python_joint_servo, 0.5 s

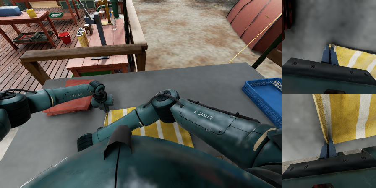R joints 59 -16 -114 76 -117 70 104, 248 152 810, 0 0 -100, 0 -100 0, 3. L joints 67 21 -103 62 -100 61 -134, 516 146 810, 0 -1 -100, 0 -100 1, 3. Torso joints 508. Base. Head -8 50. Camera 105 -11 1431, 64 -9 -77, -14 -99 0
right.servo_j([1.034, -0.285, -1.996, 1.334, -2.041, 1.229, 1.810])
right.gripper.move(0.003)
left.servo_j([1.173, 0.375, -1.800, 1.090, -1.737, 1.069, -2.340])
left.gripper.move(0.003)
torso.move(0.508)
base.move(0.000, 0.000, 0.000)
head.move(-0.141, 0.874)

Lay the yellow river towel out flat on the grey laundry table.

right.servo_j([1.036, -0.285, -1.995, 1.337, -2.040, 1.231, 1.812])
right.gripper.move(0.033)
left.servo_j([1.172, 0.374, -1.799, 1.088, -1.737, 1.069, -2.341])
left.gripper.move(0.033)
head.move(-0.140, 0.874)
